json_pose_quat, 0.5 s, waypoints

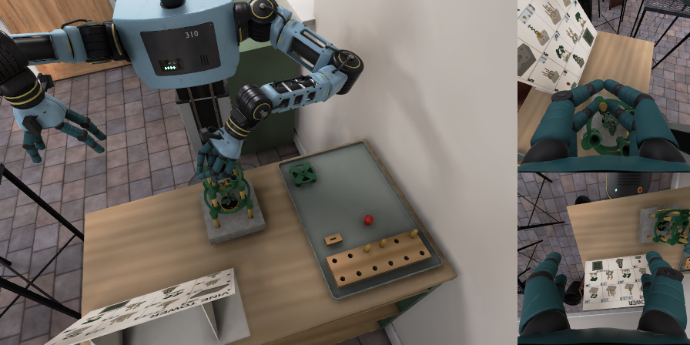R 443 -250 446, 0 0 -100, 0 100 0, 112, tips 19 -66 131, 19 66 131, -19 66 131, -19 -66 131. L 457 20 288, 26 -65 -72, -93 -38 0, 0, tips 19 7 130, 19 -7 130, -19 -13 131, -19 12 131. Base. Camera 960 114 951, -59 4 -81, 16 99 -6
{"right": {"position": [0.443, -0.250, 0.446], "rotation": [0.001, 0.000, -1.000, 0.000], "gripper": 0.112, "thumb": [0.019, -0.066, 0.131], "index": [0.019, 0.066, 0.131], "middle": [-0.019, 0.066, 0.131], "ring": [-0.019, -0.066, 0.131]}, "left": {"position": [0.457, 0.020, 0.288], "rotation": [0.210, 0.768, -0.518, 0.312], "gripper": 0.000, "thumb": [0.019, 0.007, 0.130], "index": [0.019, -0.007, 0.130], "middle": [-0.019, -0.013, 0.131], "ring": [-0.019, 0.012, 0.131]}, "base": [0.000, 0.000, 0.000]}

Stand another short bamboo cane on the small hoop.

{"left": {"position": [0.457, 0.020, 0.295], "gripper": 0.022, "thumb": [0.019, 0.019, 0.131], "index": [0.019, -0.019, 0.131], "middle": [-0.019, -0.020, 0.131], "ring": [-0.019, 0.020, 0.131]}}
